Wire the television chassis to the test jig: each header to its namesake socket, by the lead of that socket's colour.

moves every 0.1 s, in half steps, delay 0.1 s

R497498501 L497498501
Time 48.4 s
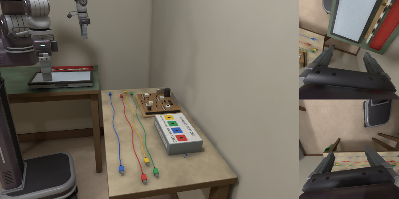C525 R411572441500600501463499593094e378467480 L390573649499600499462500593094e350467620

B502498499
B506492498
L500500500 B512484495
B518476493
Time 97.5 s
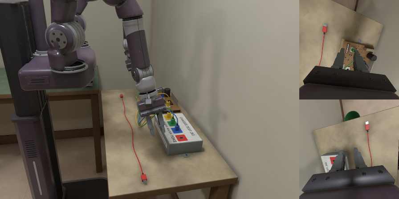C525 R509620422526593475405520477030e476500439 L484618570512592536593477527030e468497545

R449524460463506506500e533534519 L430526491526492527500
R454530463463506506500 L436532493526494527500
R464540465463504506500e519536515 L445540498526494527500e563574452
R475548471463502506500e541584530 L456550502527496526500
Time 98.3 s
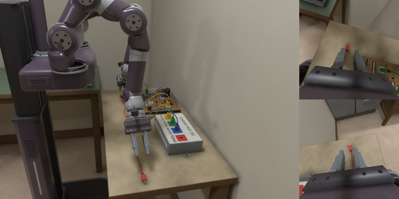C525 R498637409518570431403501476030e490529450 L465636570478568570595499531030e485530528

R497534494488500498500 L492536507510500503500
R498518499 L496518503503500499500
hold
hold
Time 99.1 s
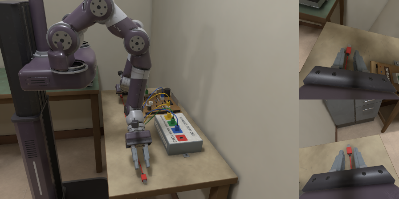C525 R499647403517564425403500478030e491541447 L462646578482563576597500523030e484543533

R502518488 L493518514
R500510496 L497512505
R498506499 L500506500
L498504499
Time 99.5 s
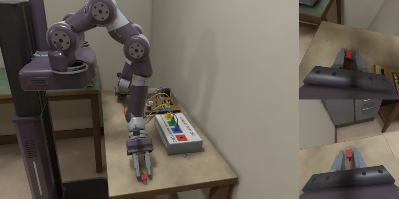C525 R500650401517564425403500478030e491544445 L462650580484563576598500521030e484546535

R497500501
hold
R497498501500500500470 L497500501500500500470
hold
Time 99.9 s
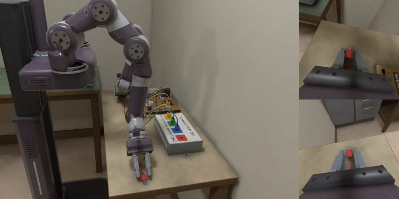C525 R500651401517564425403500478030e491544445 L461651580484563576598500521027e484546535

hold
hold
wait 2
R499480502504500500500 L500478500496500498500
R500460504508500502500 L503454499490500497500
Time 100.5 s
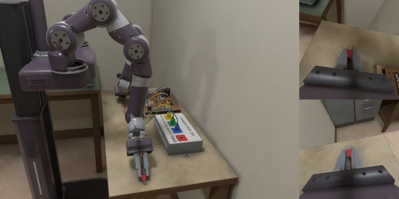C525 R500650401517565426403500478017e491542444 L461650580484563576598500521017e484544536

R502444505520500501500 L502432496481500493500
R503438508529500501500 L503420495472500488500
R503436511536500501500 L505414491470500484500
R505438512538498497500 L507414490469500482500
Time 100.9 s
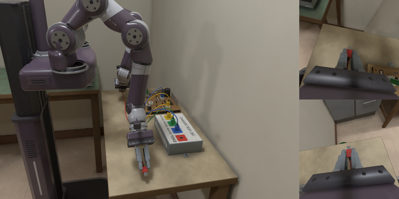C525 R501639403517576437403503478017e488523439 L463636579489575565598496521017e480521543

R509440514537498494500 L515416490470502480500
R513442518535496493500 L521418486470502480500
R521444525537496494500 L531422480469504477500
R529450531537494494500 L541428474469504477500
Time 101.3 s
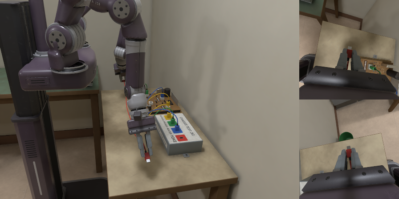C525 R503627406521589459403513478017e479505432 L467619576502588547597487521017e467496549

R537456537537494494500 L552438466470506480500e444422504
R541464542538492497500 L564446459469508482500e455438499
R546470546538492502500 L576458454465508484500
R550476551537492503500 L583468449464508488500
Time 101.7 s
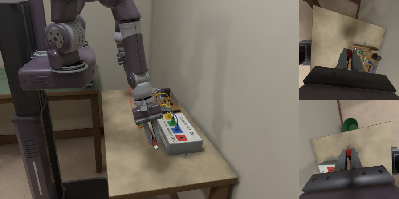C525 R511619414525596484405521478017e474498430 L478607568516595526595478521017e457482549

R551482554537490508500 L587478446462508491500
R549486553536490512500 L587484446463508494500
R547490552535492516500 L585490445462508498500
R546492551534494518500 L582496446461508502500
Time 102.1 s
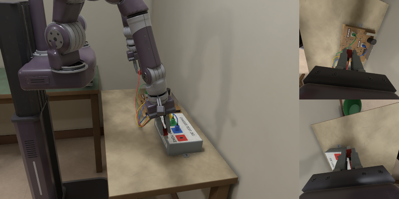C525 R521616425519598510405520478017e482497428 L495603557521598501595479522017e458483550

R544496550531494518500 L578506446460508504500
R542496549530494520500 L572516449461506505500
R542498549531496523500 L554538456461504505500
R542502549531496523500 L535558467461502505500
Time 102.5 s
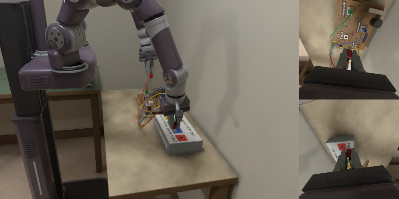C525 R530615435504595531403511478017e492503427 L510606546516595474597489522017e468492553

R540512548532498521500 L513576480460502504500
R535524545534498518500 L496582491461500502500
R523540534533500515500 L483580498463500497500
R511550522532500512500e520560488 L478574500469500495500e504600545
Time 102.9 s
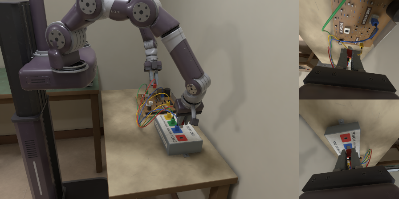C525 R538618444489585552403501477017e501519425 L512621542512585449598499522017e475512562

R503550511523500508500 L481558501479500496500
R500542504 L486542502
R500524500504500500500 L492522503498498499500
hold
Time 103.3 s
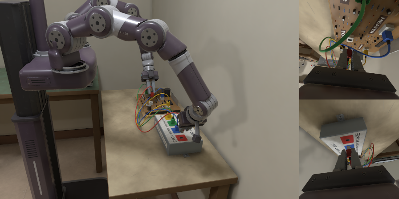C525 R540628446485577562403500477017e505531422 L509632542514578439598500522017e475524567

L497500501
hold
hold
hold
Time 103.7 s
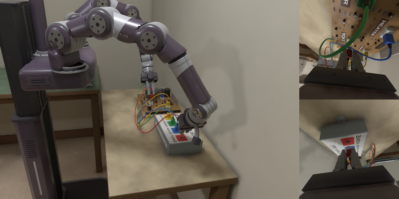C525 R540628446486577562403500478017e505531422 L509633542514578439597500522017e475524567

L498486499
L497472501
L494468503
R497498501 L489474508
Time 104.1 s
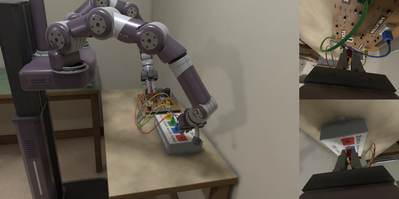C525 R540628446486577562403500478017e505531422 L509628543514578439597500523017e474520566

L482488513
L479500518
L485504512
L493500505
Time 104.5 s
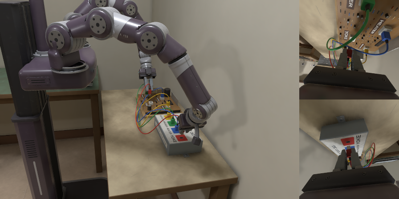C525 R540628446486577562403500478017e505531422 L506628546514578439597500523017e472519569

hold
hold
L497486501
L497474501
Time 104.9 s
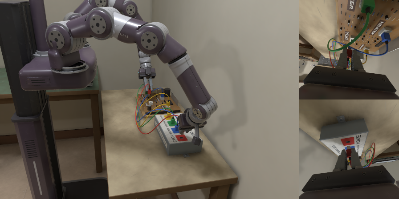C525 R540628446486577562403500478017e505531422 L505627546514578439597500523017e472518569

L495472502
L492478503
L495486504
hold
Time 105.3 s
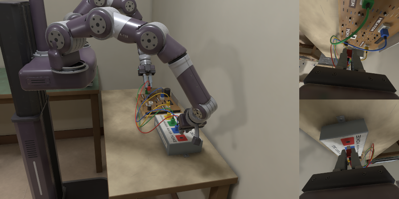C525 R540628446486577562403500478017e505531422 L505622546514578439597500523017e471514569

hold
hold
L491512504
L487528507
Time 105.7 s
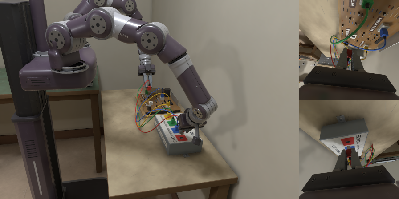C525 R540628446486577562403500478017e505531422 L504623547514578439597500522017e471515569

L489540508
L497546505
L503540499
L506530492
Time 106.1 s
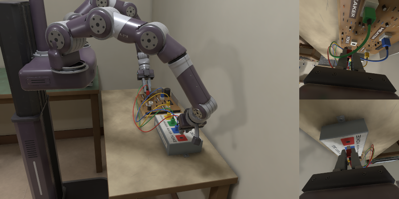C525 R540628446486577562403500478017e505531422 L504632547514577438597500522017e472523571

L513516484
L517506480
L518498482
L515496485
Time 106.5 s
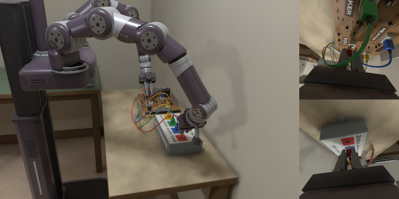C525 R540628446486577562403500478017e505531422 L507635544514578439597500522017e475525568

hold
L501498498
hold
hold
hold
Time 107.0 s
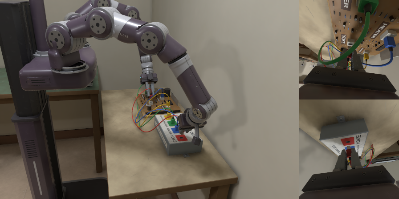C525 R540628446486577562403500478017e505531422 L508634543514578439597500522017e475525567

hold
R497502501
R497508501500502500500 L499496502
R497510501
R497510501 L499502502
R497508501 L498508499
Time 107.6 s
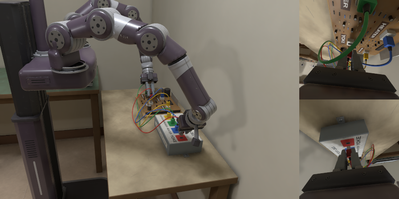C525 R540630446486577563402500478017e505533422 L508634543514578439597500522017e475526567

R497508501 L498510499
R497508501 L497510501
R498510499 L497510501
R498510499 L497508501
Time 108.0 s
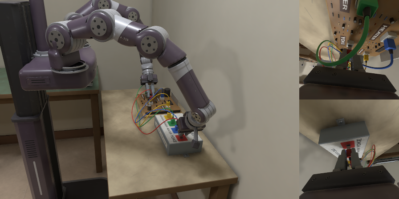C525 R539632446486577563402500478017e505535422 L508637543514578439597500522017e476528567

R497508501 L498508499
R497510501 L498510499
R497512501 L498512499
R497512501 L498512499
